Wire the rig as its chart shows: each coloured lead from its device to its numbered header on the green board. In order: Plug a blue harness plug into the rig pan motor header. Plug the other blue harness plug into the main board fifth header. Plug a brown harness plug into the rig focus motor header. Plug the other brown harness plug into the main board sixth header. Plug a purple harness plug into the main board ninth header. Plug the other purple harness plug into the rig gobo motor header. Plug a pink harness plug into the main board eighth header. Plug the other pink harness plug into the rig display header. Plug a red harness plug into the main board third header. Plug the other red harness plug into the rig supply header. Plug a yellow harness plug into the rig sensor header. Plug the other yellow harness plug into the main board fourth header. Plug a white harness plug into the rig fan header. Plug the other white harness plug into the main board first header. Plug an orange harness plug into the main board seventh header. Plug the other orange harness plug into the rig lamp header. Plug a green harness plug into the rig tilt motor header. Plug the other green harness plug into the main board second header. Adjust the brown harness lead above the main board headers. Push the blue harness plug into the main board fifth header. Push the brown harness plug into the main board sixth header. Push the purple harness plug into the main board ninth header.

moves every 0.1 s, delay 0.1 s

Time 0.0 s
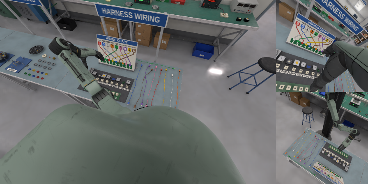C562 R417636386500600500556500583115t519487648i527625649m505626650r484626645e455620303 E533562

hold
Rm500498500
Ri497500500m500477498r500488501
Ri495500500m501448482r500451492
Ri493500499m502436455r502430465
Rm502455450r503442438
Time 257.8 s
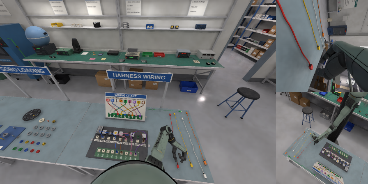C541 R587733301492568427599499487011t520535649i521578650m508553590r487548580e522657275 E494542

R499507493
R499515486501500499500
R499520484
R499520488
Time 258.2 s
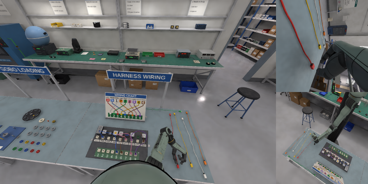C541 R587736298492568427599498487011t520535649i521578650m508553590r487548580e521658273 E494542

R500517495501500500500
R500513500
R500507500
hold
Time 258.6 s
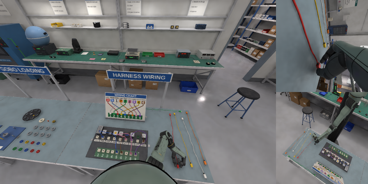C541 R587744295492569428599498487011t520535649i521578650m508553590r487548580e522658274 E494542

hold
Rt500501500i500498500
Rt500505500i500495500
Ri501494500
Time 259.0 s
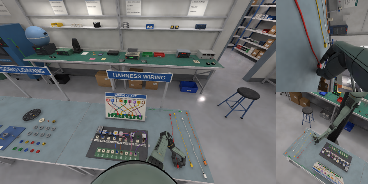C541 R587744295492569428599498487011t519535649i521577650m508553590r487548580e523658275 E494542

R499501500t501505500i501493500
Rt500504500i501492499
Rt500504500i501491499
Rt500499500i501493499
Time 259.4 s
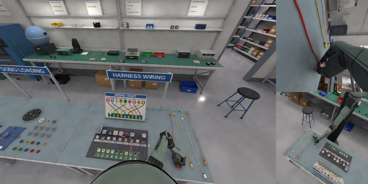C541 R587744295492569428599498487004t519541649i521574651m508553590r487548580e523658275 E494542

Rt501505498i502490497m500500499r500500499
Rt501511496i502484494m500499496r500500496
Rt501516495i503481493
Rm500500496r500500496
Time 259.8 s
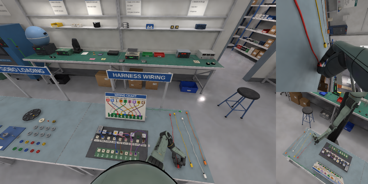C541 R587744295492569428599498487002t520542648i521572651m508553588r487548578e522658275 E494542

Rt502514496m500500496r500500497
Rm500500496r500500497
Rm500500496r500501497
hold
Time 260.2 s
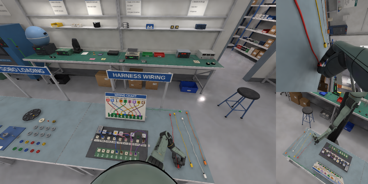C541 R587744295492569428599498487001t519542648i521572651m508552583r487548574e522658275 E494542

Rm500500496r500501497
hold
Rm500500497r500501497
Rm500501497
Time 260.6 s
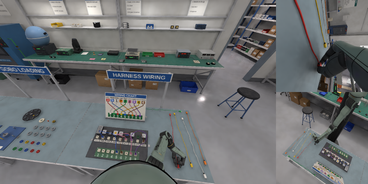C541 R587744295492569428599498487001t519542648i521572651m508553578r486550569e522658275 E494542

hold
Rm500501499r500502499
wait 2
R499499500503500499500t502516494i503480493
R499497499505500497500
R499493499507500496500t502514495i503483494
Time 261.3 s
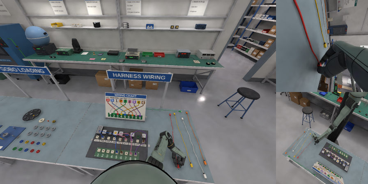C541 R587744295493570429599497487001t519542648i521571651m508554576r486552567e522658273 E494542

R499489499508500495500t502509498i502489497m500500499
R499485498510501495500t502508498i502490497
R499482498512502496500t502510497i502488496
R500478497514503499500t502513496i502486495
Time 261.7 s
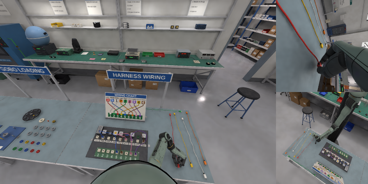C541 R587740295498579439599492486002t520541648i522571651m508554575r486552567e516662263 E494542

R501476497516505502500t502515496i502485495m500500501
R501474497518506504500t502516495i502483495
R500472497519505505500t502518494i503482494
R500470497519505506500i503481493
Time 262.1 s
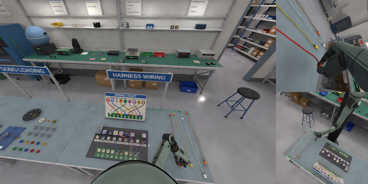C541 R586730295493592461598498478002t520542648i521571651m508554576r486552567e510665251 E494542

R500466497521504508500
R500462496524502509500t502517494
R500458496525501508500
R500452497526498507500
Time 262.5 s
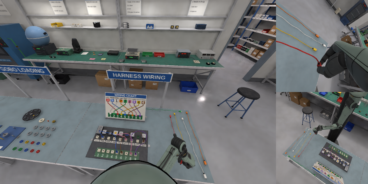C541 R586715295481598494595517475002t520542648i521571651m508554576r486552567e505666243 E494542

R499447497527496505500
R498444497526494502500
R497441498524491500500
R496440499522489497500
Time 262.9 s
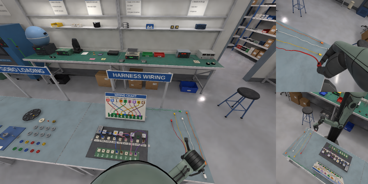C541 R585692296474591531595530491002t520542648i521571651m508554576r486552567e501666239 E494542

R497440499521488494500
R496441501519487491500
R495442503518486489500
R490449511515488489500
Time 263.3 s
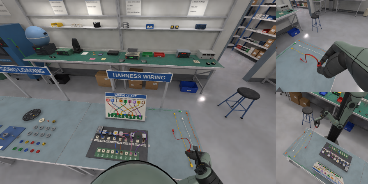C541 R583664296475580554597519517002t520542648i521571651m508554576r486552567e502666239 E494542

R484460520512492489500
R480483528507498495500
R478506531502503502500
R478517532499504505500
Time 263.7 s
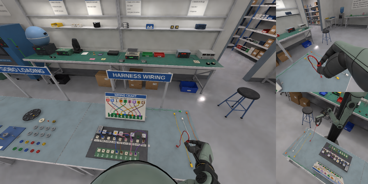C541 R577647304479574564595501530002t520542648i521571651m508554576r486552567e500666239 E494542

R478519532499504505500
R478519532499504504500
R477519531499503504500
R477519532499503503500
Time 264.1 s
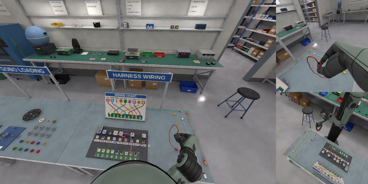C541 R567654318478574564597508524002t520542648i521571651m508554576r486552567e494666234 E494542

R476519532498503502500
R475518532
R475518532499502500500
R475519531
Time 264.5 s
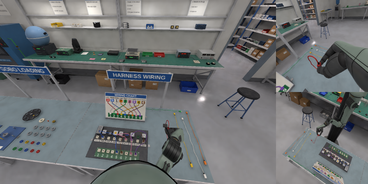C541 R556662332478574563597511521002t520542648i521571651m508554576r486552567e494666230 E494542

R472519530500502499500
R468520528500502499500
R465521525500502499500
R462521520500502499500
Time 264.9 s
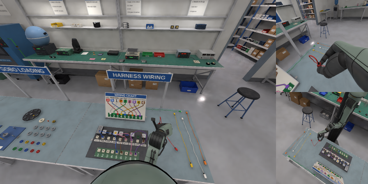C541 R544671346481575563598510517002t520542648i521571651m508554576r486552567e497666229 E494542

R459521515500502500500
R456520509500502500500
R454520503
R453519499500501501500
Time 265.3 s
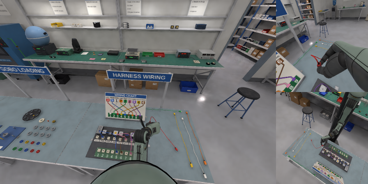C541 R526680353485576563599509513002t520542648i521571651m508554576r486552567e501666228 E494542

R453518493
R452518488499500501500
R452517483499500501500
R453515480
